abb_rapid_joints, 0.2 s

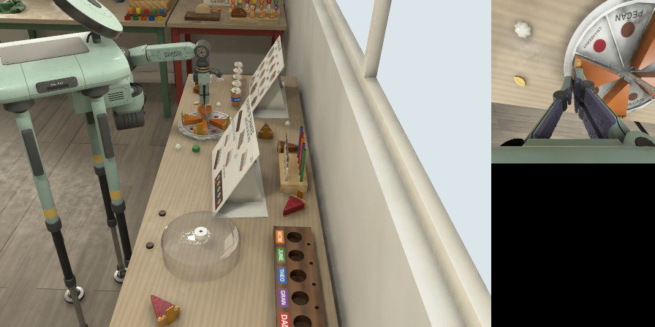R joints -82 102 78 110 75 97 -10, 633 195 85, 0 0 -100, -34 -94 0, 2. Torso joints 600. Base. Camera -129 -1572 1045, 40 72 -57, 88 -48 2
MoveAbsJ [-82.3,101.8,78.1,110.2,74.8,96.8,-10.0], vmax, fine, tool0;
g_MoveTo 1.7;
Set_torso [600.3];
Set_base [0.0,0.0,0.0];

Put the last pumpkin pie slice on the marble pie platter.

MoveAbsJ [-82.5,101.3,78.7,110.7,75.4,96.3,-10.2], vmax, fine, tool0;
g_MoveTo 0.0;
Set_base [0.0,-0.2,0.0];
